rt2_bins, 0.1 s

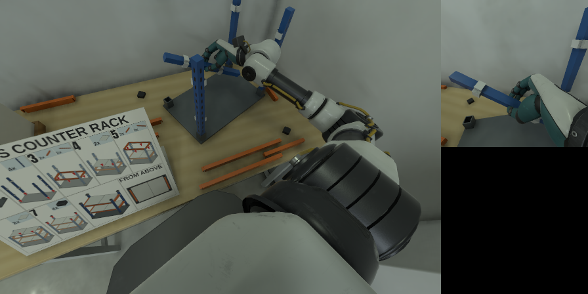R 555 -380 155, 40 58 -71, 91 -34 24, 15, tips 14 31 124, 23 60 125, 6 61 124, -9 41 58, -21 38 54. Base. Head -38 57. Camera 99 -49 592, 32 -33 -89, -62 -78 7

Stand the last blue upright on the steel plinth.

0 130 133 133 138 130 129 255 128 128 128 128 128 128 128 128 128 128 128 128 128 128 128 128 128 128 128 128
